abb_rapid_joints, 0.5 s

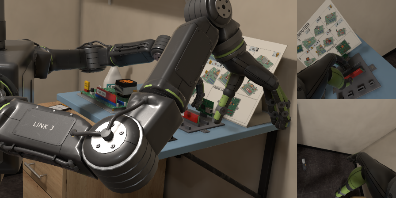R joints 91 43 -50 94 -115 104 -141, 539 -242 993, 0 0 -100, 100 0 0, 96, tips 15 -12 123, 21 106 124, 4 106 125, -13 107 122, -28 104 102. L joints 79 52 -66 101 45 -94 70, 567 313 844, 7 4 -100, -86 -51 -8, 28, tips 15 -25 124, 24 -68 125, 6 -68 125, -10 -40 66, -21 -39 60. Torso joints 223. Base. Camera 232 -997 1253, 14 95 -28, 99 -13 7
T_ROB_R: MoveAbsJ [91.1,42.7,-50.2,93.9,-115.3,104.0,-141.0], vmax, fine, tool0;
T_ROB_R: g_MoveTo 96.0;
T_ROB_R: Set_thumb [15.0,-12.0,123.1];
T_ROB_R: Set_index [21.1,105.6,124.2];
T_ROB_R: Set_middle [4.0,106.3,125.3];
T_ROB_R: Set_ring [-12.5,106.7,121.6];
T_ROB_R: Set_little [-28.1,104.4,102.2];
T_ROB_L: MoveAbsJ [79.4,51.9,-66.4,101.0,45.5,-94.3,70.4], vmax, fine, tool0;
T_ROB_L: g_MoveTo 28.0;
T_ROB_L: Set_thumb [15.3,-25.1,124.5];
T_ROB_L: Set_index [23.8,-68.0,125.1];
T_ROB_L: Set_middle [6.2,-68.1,125.3];
T_ROB_L: Set_ring [-9.9,-39.8,65.8];
T_ROB_L: Set_little [-21.5,-38.8,59.8];
Set_torso [223.2];
Set_base [0.0,0.0,0.0];

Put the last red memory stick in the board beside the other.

T_ROB_L: MoveAbsJ [77.7,52.3,-66.7,101.9,44.5,-93.3,71.5], vmax, fine, tool0;
T_ROB_L: g_MoveTo 16.9;
T_ROB_L: Set_thumb [15.3,-31.2,124.5];
T_ROB_L: Set_index [23.8,-63.1,125.1];
T_ROB_L: Set_middle [6.2,-61.9,125.3];
T_ROB_L: Set_ring [-10.0,-39.8,65.7];
T_ROB_L: Set_little [-21.4,-38.8,59.7];
